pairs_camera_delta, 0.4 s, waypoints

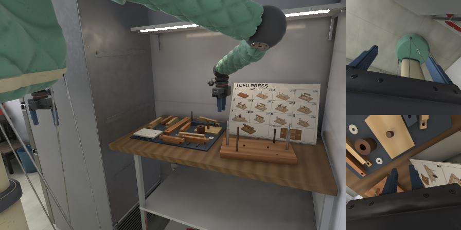R 263 -33 1185, 6 96 28, 71 -24 67, 26. L -604 38 1043, 5 96 28, 96 3 -27, 110. Base. Camera 1265, -5 -96 -28

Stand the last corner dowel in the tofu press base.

R: position x=-103 y=-15 z=+111 rotation rx=+0.0 ry=-0.9 rz=-0.3 | L: position x=+0 y=+0 z=+0 rotation rx=+0.0 ry=+0.0 rz=-0.1
